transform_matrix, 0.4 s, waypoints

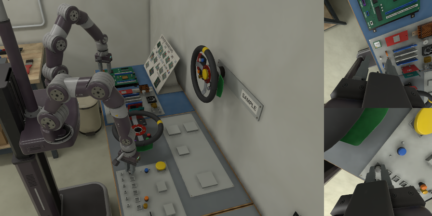R 357 -304 894, 0 0 -100, 75 -66 0, 19. L 333 392 1063, 1 0 -100, 87 -50 1, 46. Base. Camera 247 -1178 1951, 23 76 -61, 96 -28 2
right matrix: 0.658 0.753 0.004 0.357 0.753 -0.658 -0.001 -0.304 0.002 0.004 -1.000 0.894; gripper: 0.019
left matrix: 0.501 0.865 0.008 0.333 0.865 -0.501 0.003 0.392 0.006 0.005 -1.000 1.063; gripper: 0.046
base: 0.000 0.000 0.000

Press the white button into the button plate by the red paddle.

right matrix: 0.658 0.753 0.004 0.357 0.753 -0.658 -0.001 -0.304 0.001 0.004 -1.000 0.899; gripper: 0.000
left matrix: 0.501 0.865 0.008 0.333 0.865 -0.501 0.003 0.392 0.007 0.005 -1.000 1.063
